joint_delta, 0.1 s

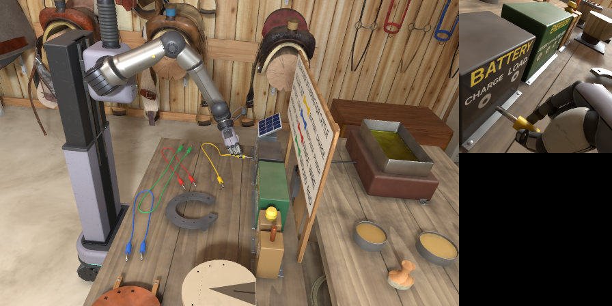R joints 124 -6 7 93 96 41 -4, 587 -179 65, 46 4 -89, 8 -100 0, 2, tips 14 32 104, 13 54 105, 5 37 54, -8 36 48. Torso joints 787. Base. Camera 555 -1248 759, -1 84 -54, 100 6 7

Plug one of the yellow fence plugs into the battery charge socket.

R493507499482492491480499t501506498i501494498m500500500r500500500
